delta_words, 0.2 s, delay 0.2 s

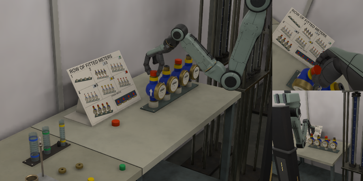R 96 739 2143, -3 100 1, -81 -3 58, 30, tips 19 32 148, 31 81 149, 8 82 149, -14 51 67. Base. Camera 941, 0 37 93, 100 0 0

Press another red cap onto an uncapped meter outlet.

R up 3 tipright 1 close 15t504535487i497482495m499483494r500499500
